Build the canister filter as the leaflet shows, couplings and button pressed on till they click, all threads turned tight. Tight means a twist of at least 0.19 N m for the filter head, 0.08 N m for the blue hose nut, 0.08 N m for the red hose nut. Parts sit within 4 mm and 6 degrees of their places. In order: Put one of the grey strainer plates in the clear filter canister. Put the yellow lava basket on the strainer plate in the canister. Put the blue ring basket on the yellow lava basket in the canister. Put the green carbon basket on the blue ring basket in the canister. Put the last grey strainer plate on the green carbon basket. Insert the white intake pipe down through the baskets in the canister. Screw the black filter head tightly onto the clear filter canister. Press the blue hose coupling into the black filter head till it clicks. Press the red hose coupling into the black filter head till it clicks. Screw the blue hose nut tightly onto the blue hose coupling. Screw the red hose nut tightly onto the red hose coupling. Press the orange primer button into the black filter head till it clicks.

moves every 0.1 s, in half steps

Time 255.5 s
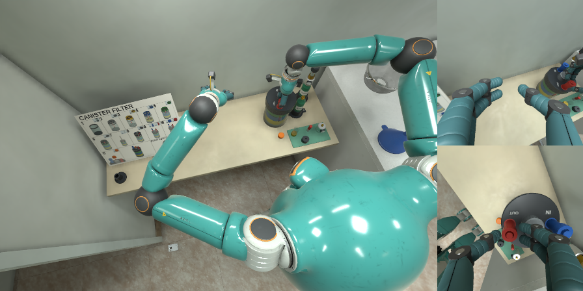C568 R551690371500600500514500599029t500476646i512523646m488523647e623622356 L486657361513567574599499484025t500522645i512480646m488480647e437652266

R500498500502388499500
R500502500502390499500
R499500498500390500500e501510502
R500500500500390500500
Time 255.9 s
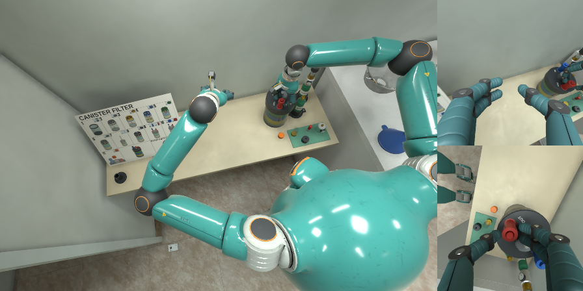C568 R550690371500600500437500578029t500476646i512523646m488523647e623625357 L486656361513567574599499484025t500522645i512480646m488480647e437652266

R500500500500390500500
R500502500500390500500e501510504
R498500501500390500500
R500500500500390500500
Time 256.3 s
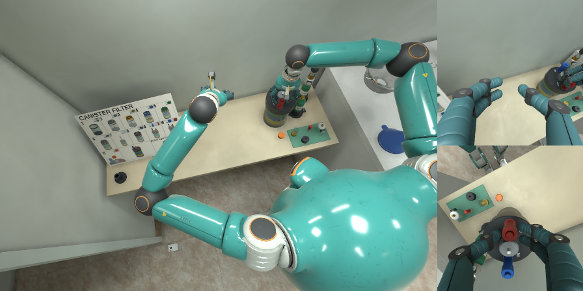C568 R550690371500600500400500507029t500476646i512523646m488523647e623628357 L486657361513567573599499484025t500522645i512480646m488480647e437652266

R500500500502390499500e501508502
R500500500502390499500
R500500500500390500500
R500500500500390500500e502508499
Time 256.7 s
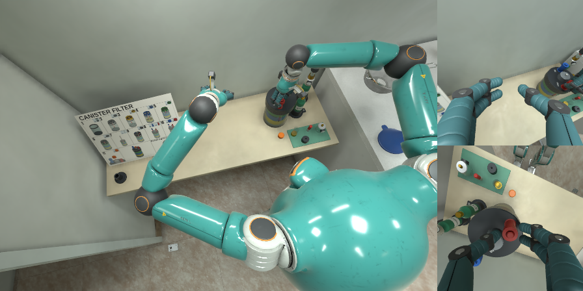C568 R550690371500600500427500432029t500476646i512523646m488523647e624630358 L486657361513567574599499484025t500522645i512480646m488480647e437652266

R500500500500390500500
R500500500500390500500
R499504498500390500500e501508502
R500500500500390500500
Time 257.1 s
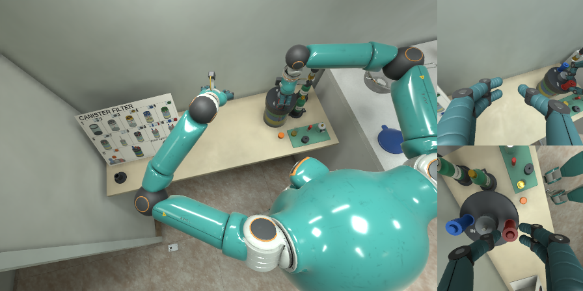C568 R550691371500600500500500400029t500476646i512523646m488523647e624632358 L486657361513567573599499484025t500522645i512480646m488480647e437652266

R500498500502398499500
R500500500500434500500
hold
R500500500500496500500
